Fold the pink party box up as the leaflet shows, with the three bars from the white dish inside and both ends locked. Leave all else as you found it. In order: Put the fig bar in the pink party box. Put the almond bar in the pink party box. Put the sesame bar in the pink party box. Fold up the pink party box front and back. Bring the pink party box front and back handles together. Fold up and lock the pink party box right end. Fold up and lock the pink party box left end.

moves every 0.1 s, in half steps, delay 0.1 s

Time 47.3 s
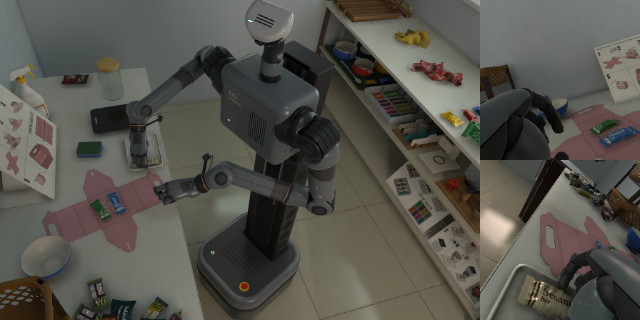C547 R423803522500600499507499400021t517521608i526572608m506544575r487541566e484723596 L455769455445582515577542548013t518474607i526433609m506456575r487459567e587760450

Ri500497501
R500508506t500502500
Rt500503500i500497501
R500508503t500504500
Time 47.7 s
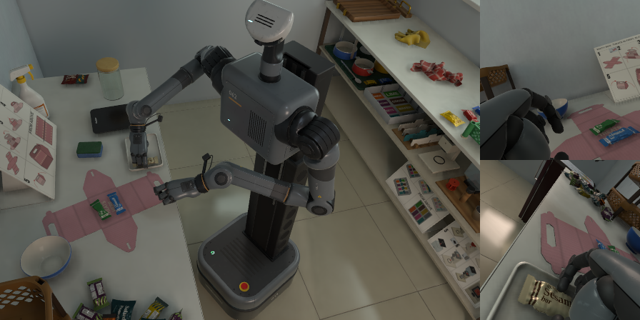C547 R422803523500600499507499400016t517523608i526568608m506544575r487541566e484724596 L455769455445582515577542548013t518474607i526433609m506456575r487459567e587760450

Rt500500499i500499500
Rt501503499i500497499m500500498r500500499
Rt501505498i500495498m500500497r500500497
hold
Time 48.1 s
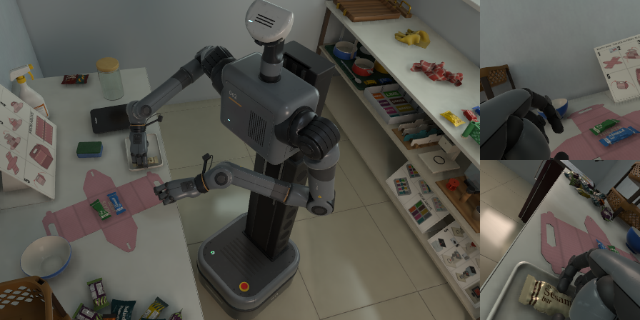C547 R422803523500600499507499400014t517525608i526567608m506544575r487541566e484724596 L455769455445582515577542548013t518474607i526433609m506456575r487459567e587760450

Rm500500497r500500497
Rt500504499i499495499m500500497r500500497
Rm500500497
Rm500500497r500500497
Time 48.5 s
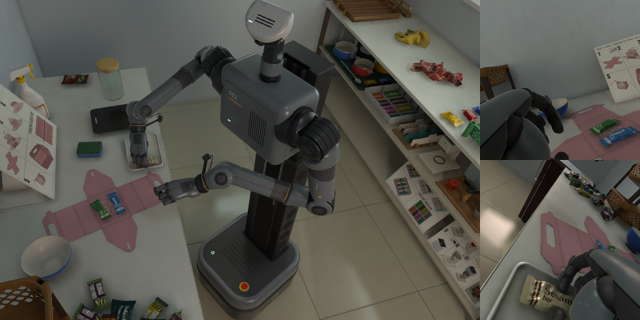C547 R422804523500600499507499400009t518529607i526565607m506544571r487541563e484724596 L455769455445582515577542548013t518474607i526433609m506456575r487459567e587760450

Ri500494499m500500497r500500497
Rt501503499m500500497
Rm500500497r500501497
Rm500500497
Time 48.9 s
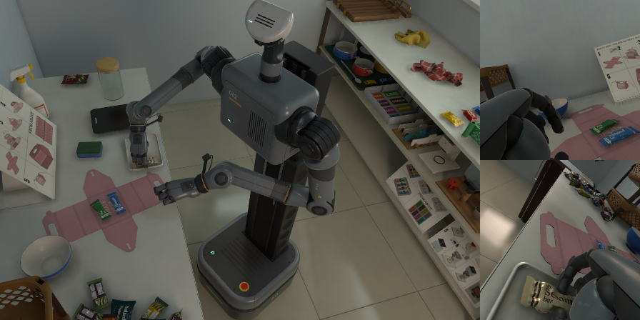C547 R422803523500600499507499400008t517530606i526564608m506544567r487541559e484724596 L455769455445582515577542548013t518474607i526433609m506456575r487459567e587760450

Rt500503499i499494499
Rm500501498r500501499
hold
Rt501503499
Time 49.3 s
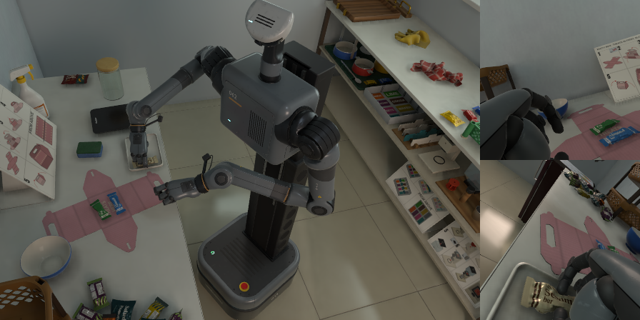C547 R422803523500600499507499400006t517531606i525563608m506544564r487542557e484724596 L455769455445582515577542548013t518474607i526433609m506456575r487459567e587760450

hold
R500502506
R500490506t500502500
R498474504
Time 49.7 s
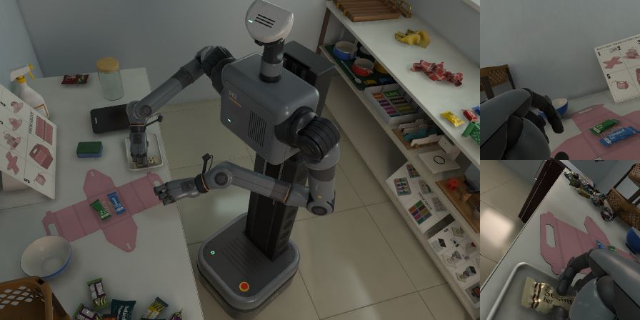C547 R422803523500600499507499400005t518532606i525562608m506545563r486543557e484724596 L455769455445582515577542548013t518474607i526433609m506456575r487459567e587760450

R499458501501502501500t500501500i500498499m500500501r500500501
R497444491501504501500i500499500m500499502r500500502
R491430479500510500500t501501500m500499504r500499503
R479440457500520500500t501501500m500499504r500499504
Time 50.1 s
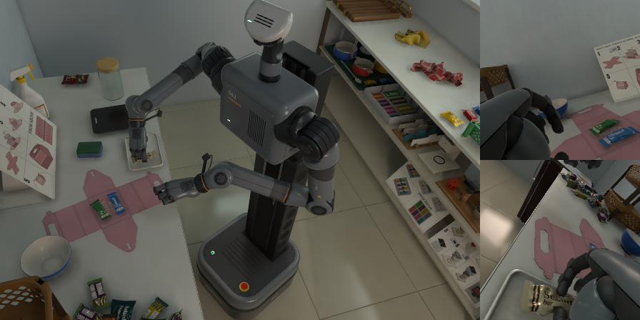C547 R422795523500600500505500400005t517531607i525561608m506545564r486542557e485720598 L455769455445582515577542548013t518474607i526433609m506456575r487459567e587760450

R466464433500530500500i500499500m500500504r500499504
R458486418500536500500t500501500m500500504
R456494415500538500500r500499503
R457496417500538500500t500501500m500500503
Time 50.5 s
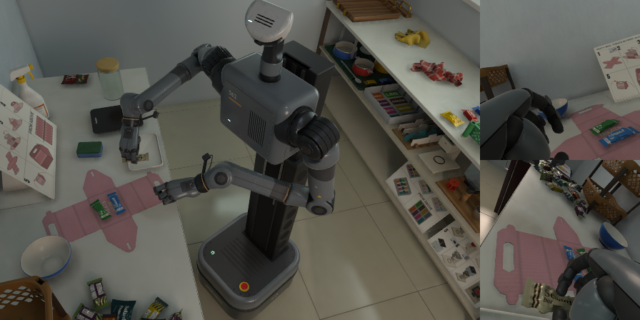C547 R416787511500600501485500401006t517530607i525561609m506544569r487541562e480723596 L455769455445582515577542548013t518474607i526433609m506456575r487459567e587760450

R460496417499538501500
R460498417499538501500m500500502r500500501
R457498417499538501500r500500501
R457498417499538501500
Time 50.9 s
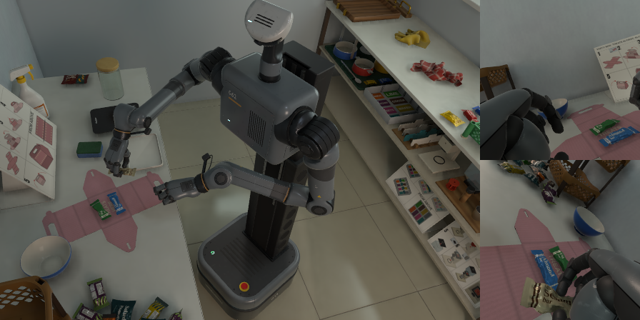C547 R407786493500600500458501409006t517530608i525562609m506544572r487540564e471735584 L455769455445582515577542548013t518474607i526433609m506456575r487459567e587760450

R460498417499538501500m500500501r500500501
R470506421500532500500
R482516429500524500500
R496526443500516503500
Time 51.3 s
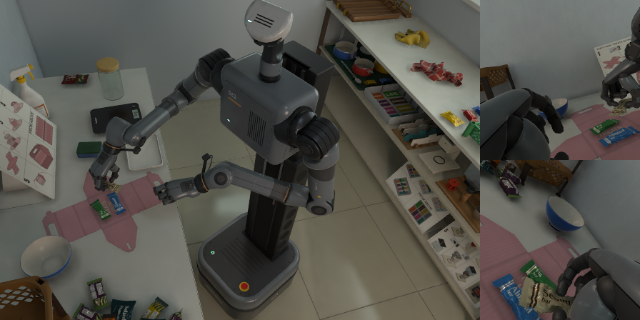C547 R398786475501600500436500423006t517530608i525562609m506544573r487540565e465746567 L455769455445582515577542548013t518474607i526433609m506456575r487459567e587760450

R510532461
R513526479500502500500
R507512493
hold
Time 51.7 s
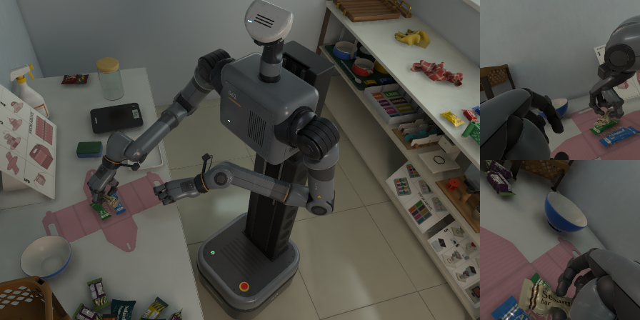C547 R399792466500600500430500428006t517530608i525562609m506544573r487541565e465751559 L455769455445582515577542548013t518474607i526433609m506456575r487459567e587760450

hold
R499514501
R497528503
R497532503
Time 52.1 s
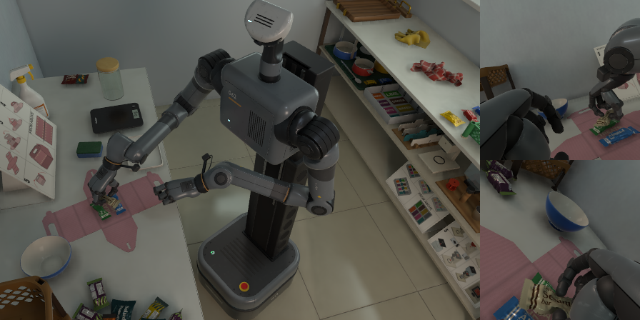C547 R399792466500600500430500428006t517530608i525562609m506544573r487541565e465751558 L455769455445582515577542548013t518474607i526433609m506456575r487459567e587760450

R496528501
R497524500
R500520500t500501500i500499500
Rt500498500i500502500m500500501r500500501
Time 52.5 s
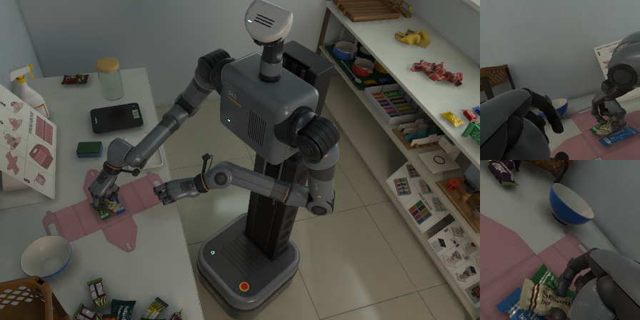C547 R398799466500600500430500428006t517530608i525562609m506544573r487541565e466752557 L455769455445582515577542548013t518474607i526433609m506456575r487459567e587760450

Rt500493500i500507500
R500500500t500491500i501511500m500500502r500500502
Rt501491500m500500501
Rt500495500
